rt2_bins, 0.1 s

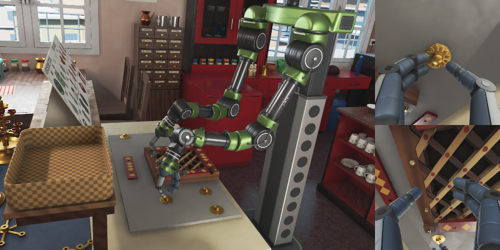R 589 -26 89, 6 0 -100, -100 8 -6, 51, tips 0 -35 145, 12 34 146, -12 33 146. L 636 254 57, 0 0 -100, 87 50 0, 27, tips 0 23 145, 12 -22 147, -12 -21 147. Base. Camera 961 1331 808, -31 -87 -37, -95 31 8

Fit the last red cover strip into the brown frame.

0 147 126 126 128 130 129 150 128 128 128 128 128 128 128 128 128 128 128 128 128 128 128 199 128 128 128 128 128 128 128 128 128 128 128 128
